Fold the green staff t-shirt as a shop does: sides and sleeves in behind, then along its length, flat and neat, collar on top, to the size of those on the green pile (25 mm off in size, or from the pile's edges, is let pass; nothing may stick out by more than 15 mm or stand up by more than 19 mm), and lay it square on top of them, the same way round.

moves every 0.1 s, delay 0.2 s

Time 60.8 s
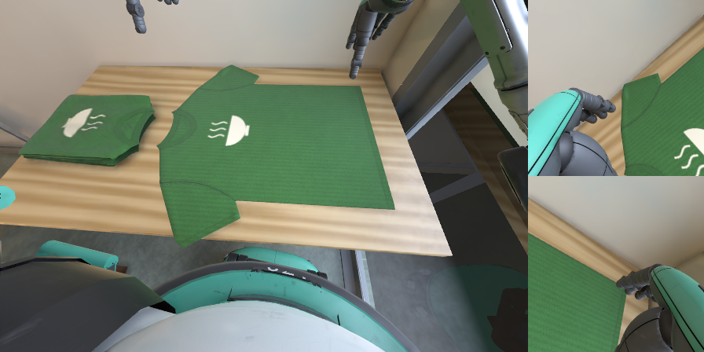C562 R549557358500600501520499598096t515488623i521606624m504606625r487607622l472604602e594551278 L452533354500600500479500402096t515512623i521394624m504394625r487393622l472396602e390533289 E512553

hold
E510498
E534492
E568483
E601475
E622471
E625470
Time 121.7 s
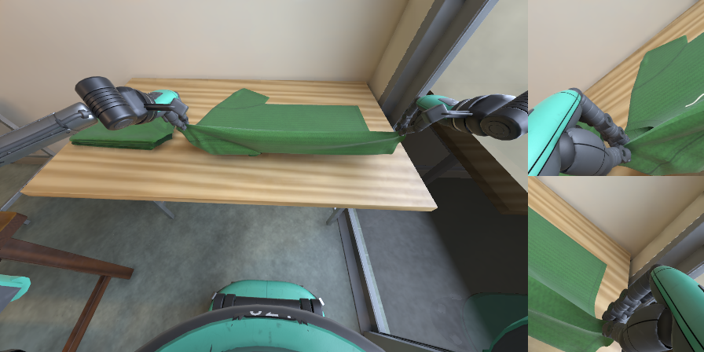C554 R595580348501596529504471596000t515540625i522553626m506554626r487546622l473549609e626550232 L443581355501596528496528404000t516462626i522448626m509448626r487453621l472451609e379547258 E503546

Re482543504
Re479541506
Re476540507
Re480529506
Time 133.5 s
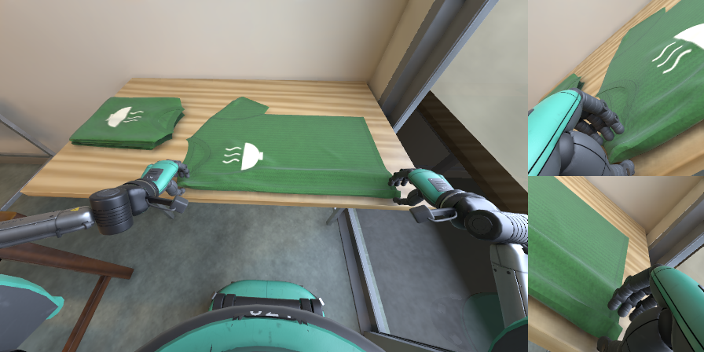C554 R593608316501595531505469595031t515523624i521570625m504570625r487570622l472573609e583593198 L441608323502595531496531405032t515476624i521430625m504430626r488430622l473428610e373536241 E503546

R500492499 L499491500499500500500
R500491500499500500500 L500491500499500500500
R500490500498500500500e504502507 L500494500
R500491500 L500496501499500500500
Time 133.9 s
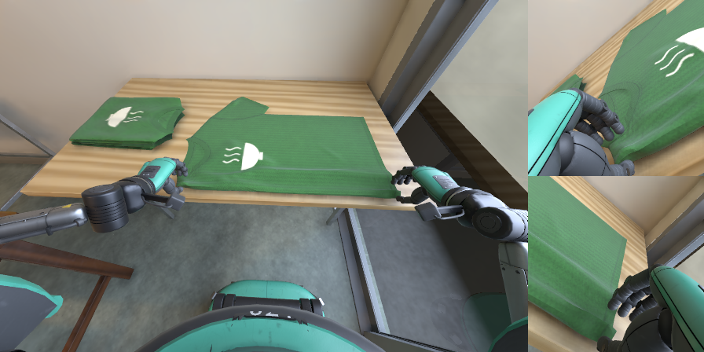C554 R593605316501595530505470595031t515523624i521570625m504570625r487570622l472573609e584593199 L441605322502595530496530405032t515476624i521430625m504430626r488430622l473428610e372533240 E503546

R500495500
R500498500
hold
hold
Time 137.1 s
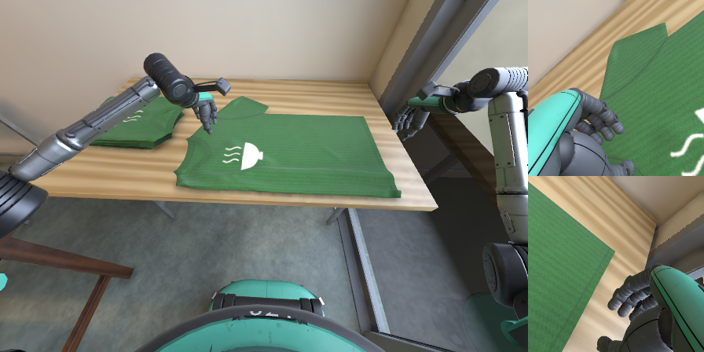C554 R604590358500600499504501600031t515523624i521570625m504570625r487570622l472573609e602577258 L459590364500600500496500400032t515477624i521430625m504430626r488430622l473428610e398557281 E503546

B500501500
R500500500 B502510500
B504524501
B507539501
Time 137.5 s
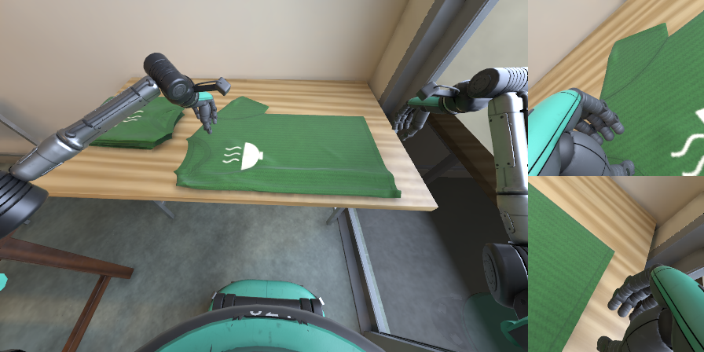C554 R604590358500600500504500600031t515523624i521570625m504570625r487570622l472573609e601578258 L459590365499600500496500400032t515477624i521430625m504430626r488430622l473428610e396557281 E503546

B508545501
B508542500
B505529500
hold
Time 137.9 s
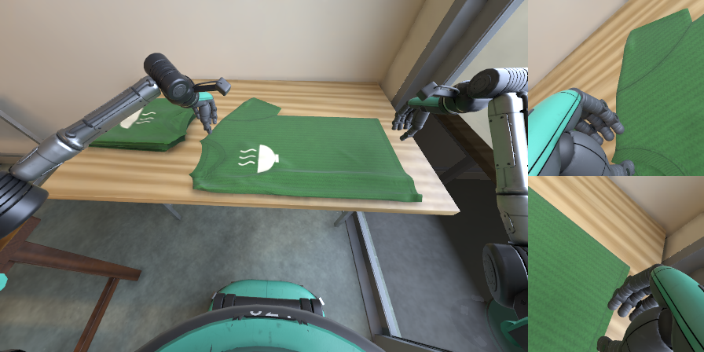C554 R604589358500600500504500600031t515523624i521570625m504570625r487570622l472573609e604578258 L459590364500600500496500400032t515477624i521430625m504430626r488430622l473428610e399557280 E503546

hold
hold
L502499499
hold
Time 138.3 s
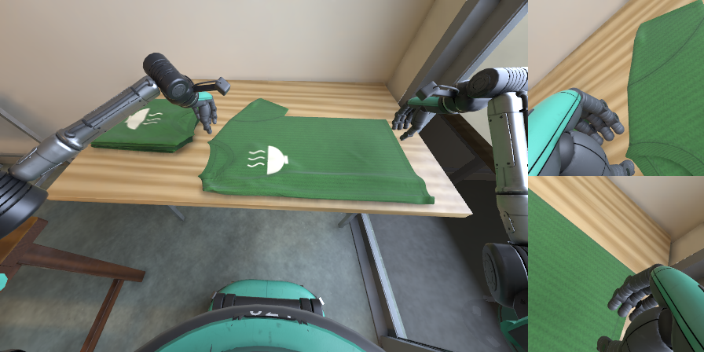C554 R604590358500600500504500600031t515523624i521570625m504570625r487570622l472573609e601578258 L459590365499600500496500400032t515477624i521430625m504430626r488430622l473428610e396557281 E503546

hold
hold
hold
hold
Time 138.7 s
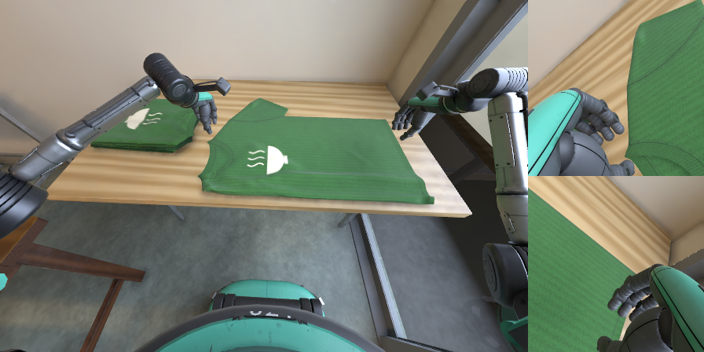C554 R604590358500600500504500600031t515523624i521570625m504570625r487570622l472573609e603578258 L459590364500600500496500400032t515477624i521430625m504430626r488430622l473428610e398557280 E503546

hold
R502501504 L500502504
R504503507 L502503508
R506504510 L503504512
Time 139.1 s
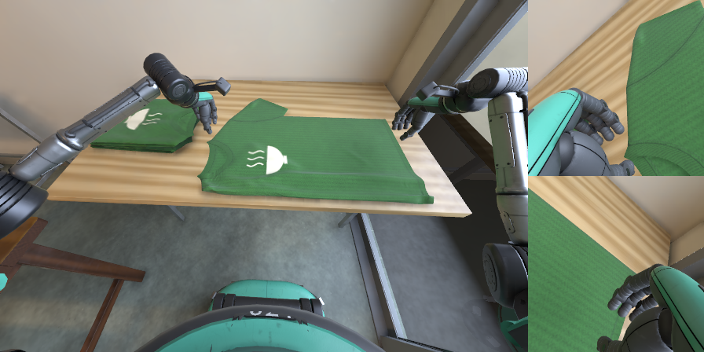C554 R604590359500600500504500600031t515523624i521570625m504570625r487570622l472573609e602577258 L459590365500600500496500400032t515477624i521430625m504430626r488430622l473428610e398557281 E503546

R507505512 L503505514
R508505513 L503506515
R508506514 L503506516
R509507514 L503507516
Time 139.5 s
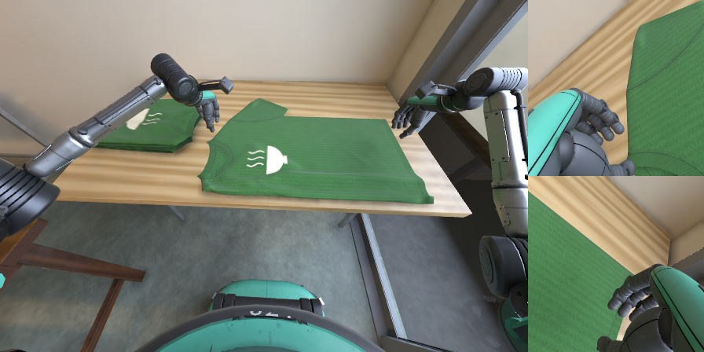C554 R607592363500600500504500600031t515523624i521570625m504570625r487570622l472573609e601576262 L460592370500600500496500400032t515477624i521430625m504430626r488430622l473428610e401558284 E503546

R509507515 L504508516
R509508514 L504509516
R509508513 L503509516
R508509512 L503509514
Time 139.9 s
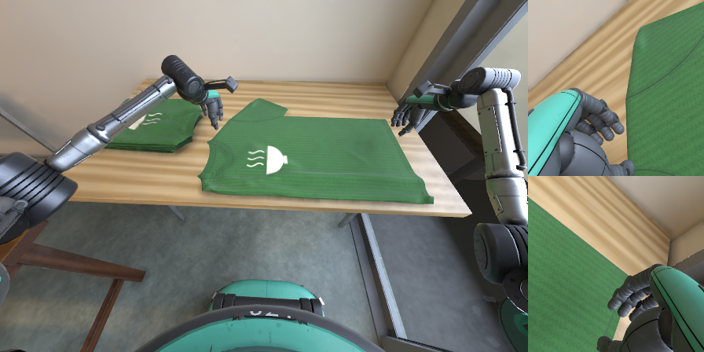C554 R611595369500600499504501600031t515523624i521570625m504570625r487570622l472573609e600573267 L462595377500600500496500400032t515477624i521430625m504430626r488430622l473428610e406559287 E503546

R507509512501501500500 L503509513
R506510509 L502509511
R505509508 L502510509
R504510505500500499500 L501510506
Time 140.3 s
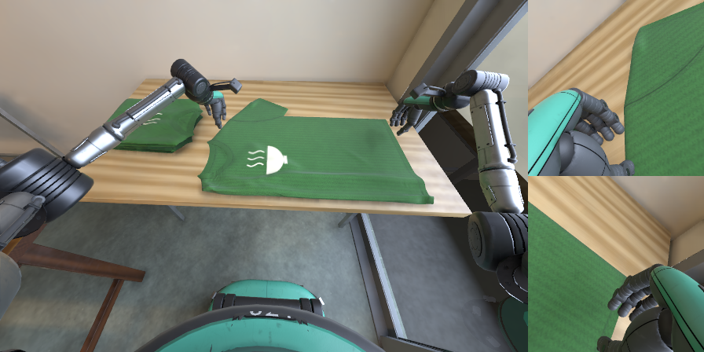C554 R614599374499600500504500600031t515523624i521570625m504570625r487570622l472573609e598571270 L463600383500600500496500400032t515477624i521430625m504430626r488430622l473428610e411560289 E503546

R503510504 L501511504
R503510503 L501510503
R503509503 L500510503
R502510501 L500510502
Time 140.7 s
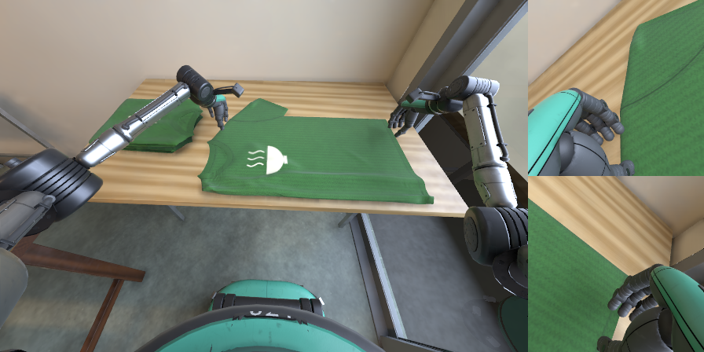C554 R615603376500600500504500600031t515523624i521570625m504570625r487570622l472573609e597571272 L463604385500600500496500400032t515477624i521430625m504430626r488430622l473428610e413561290 E503546

R501510501 L500510502
R501510501 L500510501
R501509501 L500509501
R501508501 L501508500
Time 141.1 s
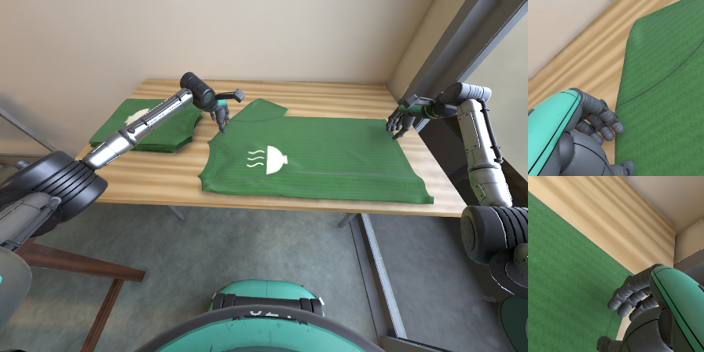C554 R616607377500600500504500600031t515523624i521570625m504570625r487570622l472573609e596571272 L463608386500600500496500400032t515477624i521430625m504430626r488430622l473428610e415562290 E503546

R500507500 L500507500
R500506500 L500506500
R500505500 L500505500
R500504500 L500503500
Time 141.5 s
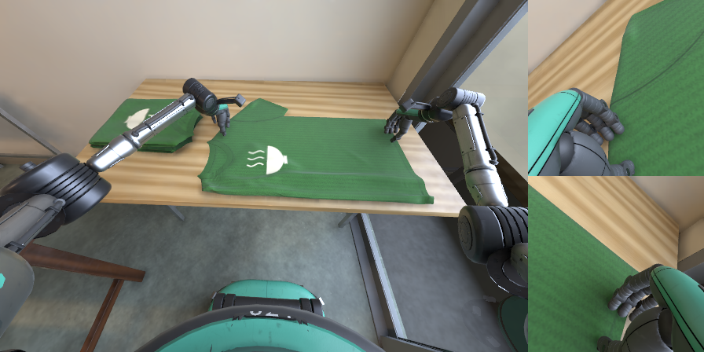C554 R616610377500600500504500600031t515523624i521570625m504570625r487570622l472573609e596571272 L464611386500600500496500400032t515477624i521430625m504430625r488430622l473428610e415563290 E503546

Rt500501500
hold
Rm500501501
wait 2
Lm501500500
R500504499t500503500i500498500m500498500r500497500l500497500 L500503500t500498500i500502500m500503499r500503500l500502500
R500504498t500505500i500496500m500495500r500495500l500495500 L500503499t500496500i500504500m500505500r500506500l500505500
R500504497t500505500i500495500r500495500l500495500 L500503498
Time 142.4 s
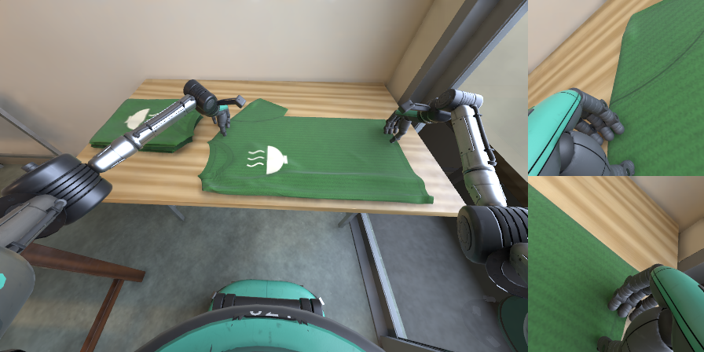C554 R616611378501600501504499600031t515523624i521570625m504569625r487570622l472572609e596572273 L464611387500600501496501400031t515476624i521430625m504430625r488430622l473428610e416564290 E503546

R500504497t500505500i500495500m500495500r500495500l500495500 L499503497t500496500i500504500m500504500r500506500l500505500
R500504497t500505500i500495500m500495500r500495500l500495500 L499503497499500500500t500496500i500504500m500505500r500506500l500505500
R500504497t500505500i500495500r500495500l500495500 L499503497t500496500i500504500m500505500r500506500l500506500
R500504496t500505500i500495500m500495500r500495500l500495500 L500503497t500496500i500505500m500505500r500506500l500506500
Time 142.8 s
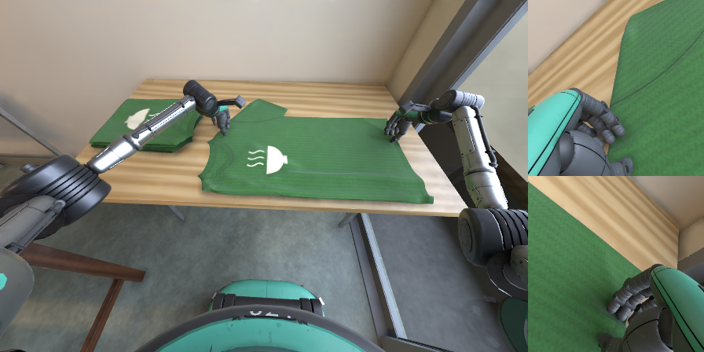C554 R616610377500600500504500600020t515528625i521564625m504563625r487563622l472565609e596572272 L464611386500600501496501400022t515472624i521435625m504436625r488438622l472435610e415564290 E503546

R500504496t500506500i500495500m500495500r500495500l500495500 L500503496t500496500i500505500m500505500r500506500l500506500
R501504496t500506500i500494500r500495500l500495500 L500503496t500496500i500505500m500505500r500506500l500506500
R501504497t500506500i500494500m500495500r500495500l501494500 L499503496t500496500i500505500m500505500r500506500l500506500
R501504496t500506499i500494499m500495500r500495500l501494500 L500503497t500496500i500505500m500505500r500506500l500506500e496498499
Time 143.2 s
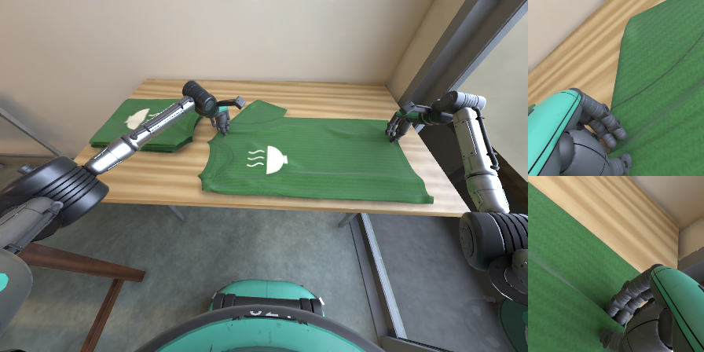C554 R616610375500600501504499600009t515533625i521559626m504557625r487557622l472559609e597573270 L464611384500600500496500400011t515467624i521440625m504442625r488445622l472442610e414564289 E503546

R500504496t500507499i500493499m500495500r500494500l500494500 L500503497t500496500i500505500m500505500r500506499l500506500
R500504496t500507500m500495500r500494500l500495500 L500503497t500496500i500505500m500506500l500505499
Rt500506500i500494500m500495500r500495500l500495500 L499504497t500495500i500506500m500506500
Rt500501499i500498499m500494499 Lt500494500i500506499m500506499r500501500
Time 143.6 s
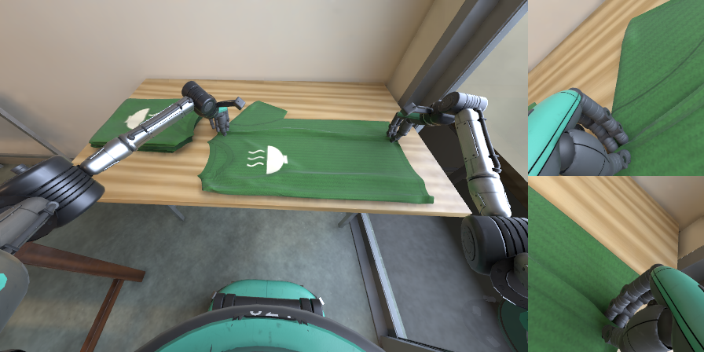C554 R616610374500600501504499600001t515537625i521554626m504553626r487550622l472552609e597574269 L464611383500600501496501400002t515464625i521445626m504447626r488452621l472450610e413563289 E503546

R501505499t501512496i499493498m500496498 Lt500493499i500508498
Rt503529488i498484494m501492496 L500504499t501489497i499508498
Rt505543477i498477489m501489493 Lt503473488i498516493m501509495
Rt507547473i498475487m501487493 Lt505459478i497524489m502513493
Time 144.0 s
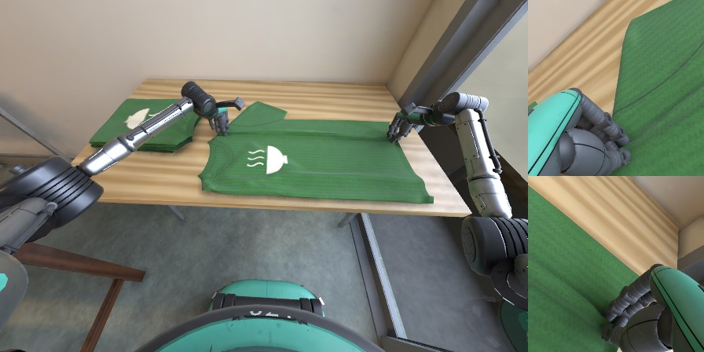C554 R616610374500600501504499600000t515537625i521553626m504551626r487547622l472549609e597574269 L464611383500600500496500400000t515463626i522448626m503450626r488453621l472451609e412563289 E503546

Lt507455474i497526487m502515492
Rt507546473
Li497527486
hold
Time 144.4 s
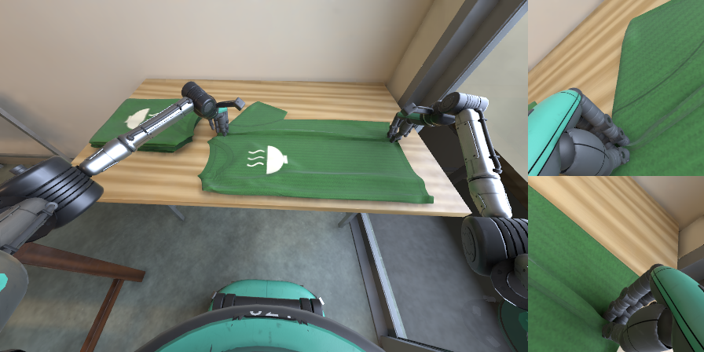C554 R616610374500600500504499600000t515538625i521553626m504552626r487547622l472549609e597574269 L464611383500600500496500400000t515461625i522448626m503452626r488453621l472451609e412564289 E503546

Lt506456474
R501502499i497474487 L500501499
R501499499 L500498499
R501496498 L500494499
R501492498t506546473 L500491498
R501489497 L500489497
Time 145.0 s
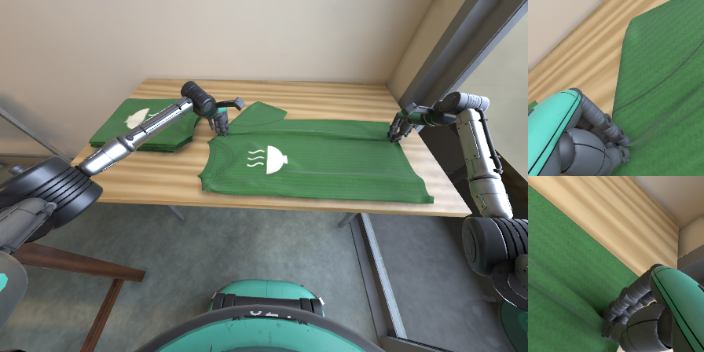C554 R616610373500600500504500600000t515538625i522553626m504552626r487547622l472549609e598574268 L463611382500600500496500400000t515461625i521448626m504451626r488453621l472451609e412563288 E503546

R500488496 L499489496
R500489496 L499489496
R500489496 L499489496
R500488495 L500488496
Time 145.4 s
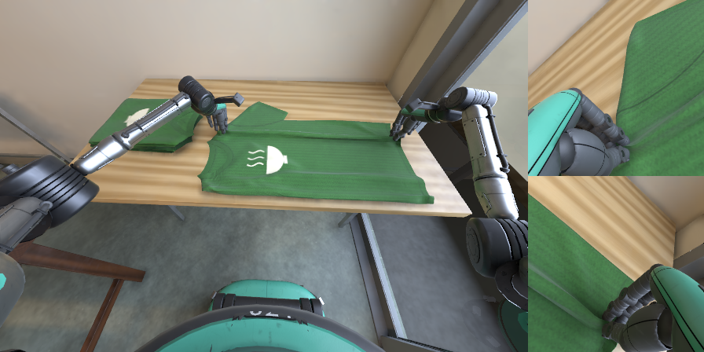C554 R616606372500600500504500600000t515539625i522553626m504553626r487547622l472549609e599574267 L463606381500600500496500400000t515461625i521448626m504451626r488453621l472451609e410562288 E503546

R500488494 L499487494
R500488492 L499487492
R500487491 L499487491
R500486490 L500487490
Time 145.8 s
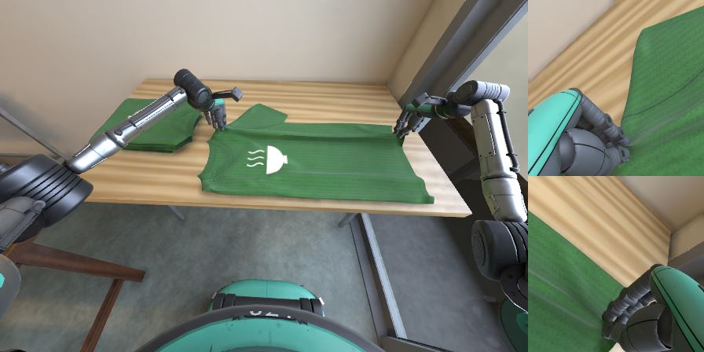C554 R616601370500600500504500600000t515539625i522553626m504553626r487547622l472549609e600574266 L463602379500600500496500400000t515461625i521448626m504451626r488453621l472451609e408561287 E503546

R500487488 L500487488
R500487486 L499487487
R500486486 L499487486
R500486485 L499486485
